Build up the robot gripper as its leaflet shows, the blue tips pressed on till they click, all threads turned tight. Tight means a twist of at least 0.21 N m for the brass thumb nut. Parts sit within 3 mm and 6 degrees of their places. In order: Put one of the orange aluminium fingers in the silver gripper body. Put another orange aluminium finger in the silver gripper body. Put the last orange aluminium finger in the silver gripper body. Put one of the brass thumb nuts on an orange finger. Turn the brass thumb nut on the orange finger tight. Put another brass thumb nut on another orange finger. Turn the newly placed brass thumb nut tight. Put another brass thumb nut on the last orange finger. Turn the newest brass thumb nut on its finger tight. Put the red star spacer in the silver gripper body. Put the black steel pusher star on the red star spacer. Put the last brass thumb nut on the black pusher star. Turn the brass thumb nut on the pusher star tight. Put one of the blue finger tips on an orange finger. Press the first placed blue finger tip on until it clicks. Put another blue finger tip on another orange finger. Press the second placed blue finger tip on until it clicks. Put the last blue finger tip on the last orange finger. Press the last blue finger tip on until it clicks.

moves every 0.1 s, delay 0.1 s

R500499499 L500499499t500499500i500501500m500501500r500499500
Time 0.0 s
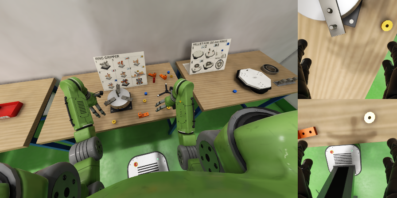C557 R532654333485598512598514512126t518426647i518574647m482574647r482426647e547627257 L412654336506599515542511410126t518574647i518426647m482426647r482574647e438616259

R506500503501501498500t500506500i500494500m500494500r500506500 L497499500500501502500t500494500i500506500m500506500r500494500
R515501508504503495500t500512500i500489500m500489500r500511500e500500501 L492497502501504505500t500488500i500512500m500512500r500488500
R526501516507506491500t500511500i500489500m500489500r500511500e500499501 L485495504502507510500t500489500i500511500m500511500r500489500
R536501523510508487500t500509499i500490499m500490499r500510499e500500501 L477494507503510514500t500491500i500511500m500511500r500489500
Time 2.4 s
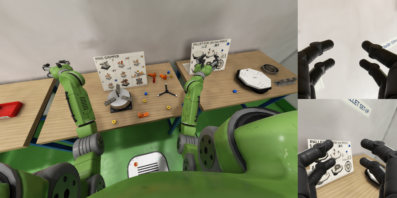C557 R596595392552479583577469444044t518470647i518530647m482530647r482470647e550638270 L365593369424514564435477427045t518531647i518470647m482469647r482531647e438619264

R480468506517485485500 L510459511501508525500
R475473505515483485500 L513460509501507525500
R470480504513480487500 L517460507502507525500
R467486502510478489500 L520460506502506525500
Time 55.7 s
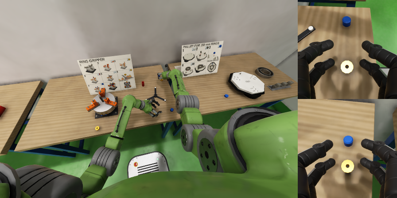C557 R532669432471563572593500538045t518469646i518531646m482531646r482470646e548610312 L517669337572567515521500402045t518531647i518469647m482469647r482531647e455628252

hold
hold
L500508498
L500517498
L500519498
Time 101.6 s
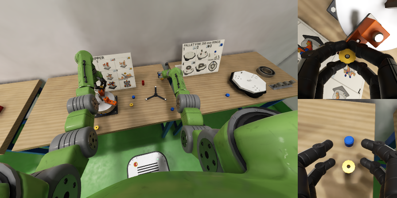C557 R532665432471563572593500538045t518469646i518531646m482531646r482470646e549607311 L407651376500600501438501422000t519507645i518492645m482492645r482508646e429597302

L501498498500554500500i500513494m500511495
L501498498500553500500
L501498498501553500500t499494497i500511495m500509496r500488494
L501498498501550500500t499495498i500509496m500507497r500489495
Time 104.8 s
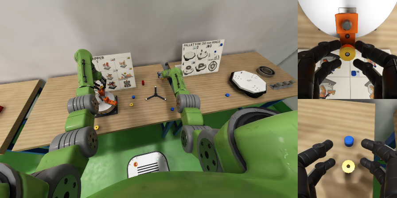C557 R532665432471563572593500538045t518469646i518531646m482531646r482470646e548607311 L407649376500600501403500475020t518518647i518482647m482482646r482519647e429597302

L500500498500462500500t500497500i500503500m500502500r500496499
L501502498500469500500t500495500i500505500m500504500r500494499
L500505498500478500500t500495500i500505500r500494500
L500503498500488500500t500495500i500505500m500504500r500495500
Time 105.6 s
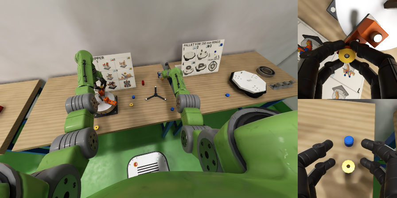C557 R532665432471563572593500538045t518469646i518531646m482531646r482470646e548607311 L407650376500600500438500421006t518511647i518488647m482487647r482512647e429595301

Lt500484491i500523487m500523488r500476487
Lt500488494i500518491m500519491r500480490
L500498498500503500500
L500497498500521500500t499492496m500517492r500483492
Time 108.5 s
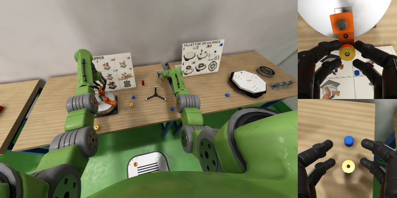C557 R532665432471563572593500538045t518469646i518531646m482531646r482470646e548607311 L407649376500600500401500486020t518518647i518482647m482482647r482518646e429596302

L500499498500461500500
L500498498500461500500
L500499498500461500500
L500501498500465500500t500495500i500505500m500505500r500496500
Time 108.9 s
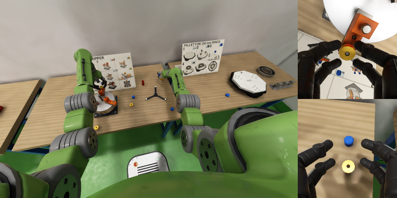C557 R532665432471563572593500538045t518469646i518531646m482531646r482470646e548607311 L407649376500600500424500435020t518518647i518482647m482482647r482518646e429593302

L500504498500473500500e500500500
L500505498500483500500t500495500i500505500m500505500r500495500
Lt500495500i500505500m500505500r500495500
Lm500501500r500495500
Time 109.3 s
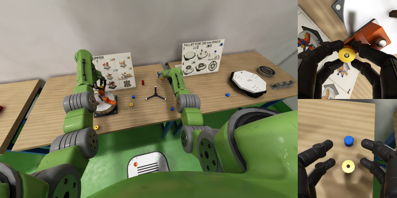C557 R532665432471563572593500538045t518469646i518531646m482531646r482470646e548607311 L406649376500600500454500411012t518514647i518486647m482486647r482515646e429592301

Lt500491496i500513494m500514494r500488495
Lt500484491i500524486m500525486r500477487
Li500522487m500524487r500479488
Lt500490495i500518491m500519491r500482491
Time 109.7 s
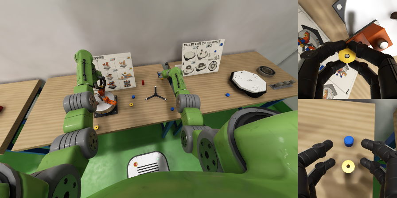C557 R532665432471563572593500538045t518469646i518531646m482531646r482470646e548607311 L407650376500600500457500410000t519506644i518492645m482492645r482509645e429592301

Lt499492497i500515494m500515494r500485494
L501497497501511500500t499490495i500518491m500518491r500482491
L501498497501532500500t499488494i500521489m500520489r500480489
L501498497500548500500t499491496i500517492m500515492r500485492
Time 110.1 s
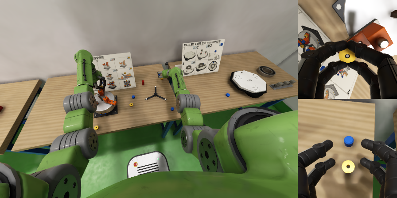C557 R532665432471563572593500538045t518469646i518531646m482531646r482470646e548607311 L407650376500600500451500413000t519505644i518493645m482494645r482507645e429593301

L501497497500554500500t499494497i500515493m500511494r500488494
L501497497500555500500t498498499i500515494m500508496r500487495
L500497496500555501500t498503502i500512495m500502499r500490497
L499497496500555501500t498506503i500510496m500498500r500493498
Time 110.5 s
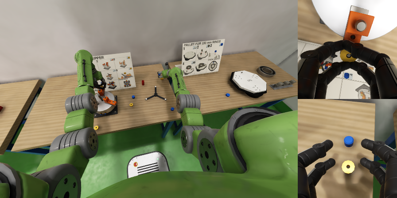C557 R532665432471563572593500538045t518469646i518531646m482531646r482470646e548607310 L407650376501600501409501459000t521498641i518491646m482501642r482507644e429595301

L500500496500555500500t498507504i500508497m500496502r500493498
L500501496500543500500t498509505i500508497m500493503r500493498
L499504497500522500500i500506498m500494504r500495499
Lt499509505i500504499m500492504r500495498
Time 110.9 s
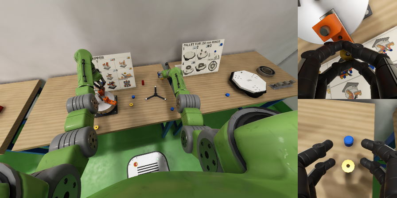C557 R532665432471563572593500538045t518469646i518531646m482531646r482470646e548607312 L407649376500600501408500540000t520498641i518491646m482502641r482512647e428597302

Li500504499
Lm500491505r500495498
L499504497499498500500t499511506i500503499m500490505r500496499
L499504497499492500500t499515506i500499499m500486505r500499499
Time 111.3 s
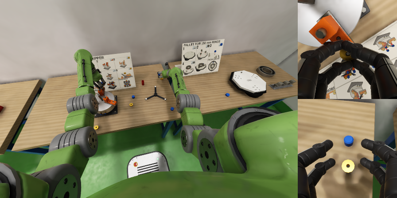C557 R531665432471563572593500538045t518469646i518531646m482531646r482470646e548607312 L406649376500600501410499545000t520497641i518490647m482502641r482513647e428597302

L499504497499489500500t499519505i500494499m500482505r500503499
L499503497499487499500t499520505i500493499m500481505r500505499
L500503497500490499500t499520506i500495500m500479506
L500503496500495500500t499511502m500479505
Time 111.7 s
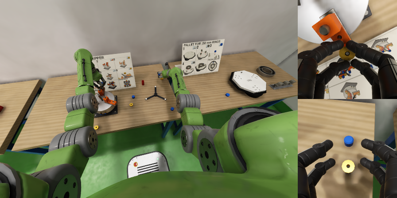C557 R532665432471563572593500538045t518469646i518531646m482531646r482470646e548607312 L406648376500600500405500530010t520511645i518485646m482496642r482515647e428596302

Lt499502500m500485503
L501498498t499498500m500498500
Lm500504500
Re500494504 L501493498m500506499e500491502
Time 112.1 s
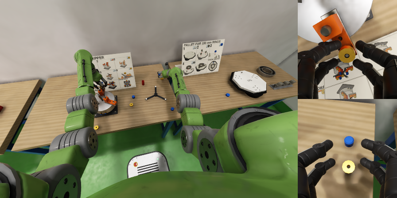C557 R532665432471563572593500538045t518469646i518531646m482531646r482470646e548607311 L407649376500600500403500526021t518520647i518482647m482476647r482518647e429597302

L500484498
L500478498
L500479498
L500483498500490500500
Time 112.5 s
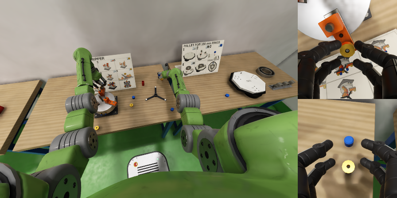C557 R532667432471563572593500538045t518469646i518531646m482531646r482470646e548607312 L407646376500600501403500526020t518518647i518482647m482482647r482518647e429595302

L501492498500472499500
L501498498500460499500
L500499498500456500500
L500499498500455500500
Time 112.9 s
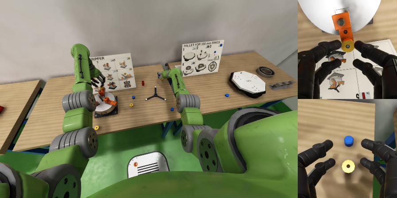C557 R532666432471563572593500538045t518469646i518531646m482531646r482470646e548607312 L407641376500600501400500491020t518518647i518482647m482482647r482518647e429591302

L500499498500454500500
L500499498500455500500e499492503
L500499498500455499500
L501499499500455499500
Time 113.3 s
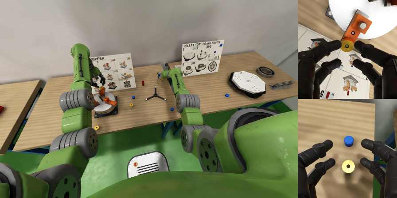C557 R532666432471563572593500538045t518469646i518531646m482531646r482470646e548607312 L406641376500600500428500431020t518518647i518482647m482482647r482518647e429588301

L500499498500455500500e500494501
Re500498503 L500499498500465500500e500502502
L500499498500483500500
hold
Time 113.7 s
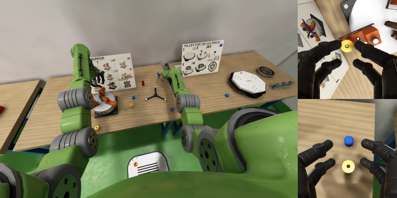C557 R532666432471563572593500538045t518469646i518531646m482531646r482470646e548607312 L407641376500600500482500402020t518518647i518482647m482482647r482518647e429586301

hold
hold
R501511498501500500500
R501523498t500503500i500498500m500498500r500502500
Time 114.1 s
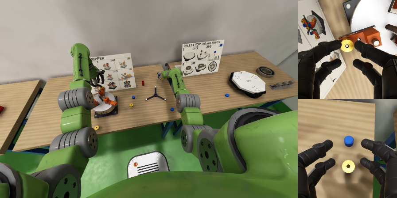C557 R532667432471563572593500538045t518469646i518531646m482531646r482470646e548607312 L406641376500600500486500401020t518518647i518482647m482482647r482518647e429586301

R501525498t500508500i500492500m500492500r500508500
R501519499t500512500i500488500m500489500r500511500
R500511498t500503499i500495499m500496499r500504499
Rt500513496i500481494m500481494r500519494
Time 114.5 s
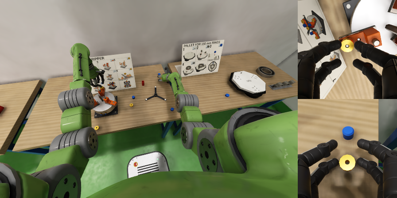C557 R532676432471563572593500538031t518477647i518524647m482524646r482476646e549610314 L406641376500600500486500401020t518518647i518482647m482482647r482518647e429586301

R500499497t500523490i500468485m500467485r500533485
Rt500529485i500461477m500459476r500541476
Rt500517491i500476486m500462479r500538479
Rt500488506i500516508m500499502r500501502
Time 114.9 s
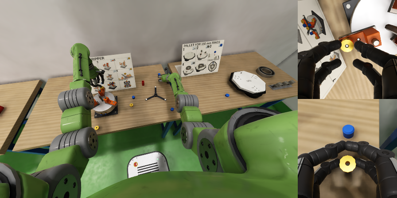C557 R532677432471563572593500538000t518493641i518502639m482510641r482491641e549611314 L406641376500600500485500401020t518518647i518482647m482482647r482518647e429586301

Ri500517508m500514508r500486508
hold
Rm500507502r500493502
R500497498t500499500
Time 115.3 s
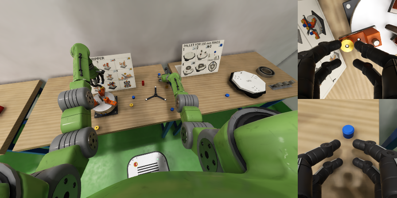C557 R532677432471563572593500538020t518481647i518518646m482517647r482483647e549610314 L406641376500600500485500401020t518518647i518482647m482482647r482518647e429586301

R500489498
R500481499
R500478499t500501500i500499500
R500482498m500499500
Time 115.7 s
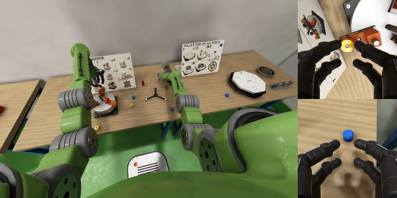C557 R532673432471563572593500538022t518481647i518519646m482519647r482481647e548609312 L406641376500600500485500401020t518518647i518482647m482482647r482518647e429586301

R500488498
hold
hold
hold
R504495486t500494500i500506500m500506500r500495500
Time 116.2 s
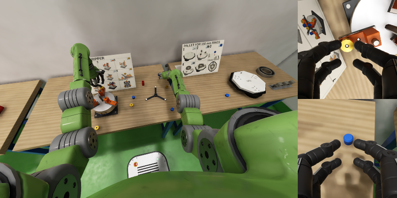C557 R532668432471563572593500538020t518482647i518518646m482518647r482481647e549608312 L406641376500600500485500401020t518518647i518482647m482482647r482518647e429586302

R510491472499500500500t500489500i500511500m500511500r500489500e503510472
R515489460498500500500t500488500i500512500m500512500r500489500e504514462
R516486455498500499500t500493500
R516489455498500499500
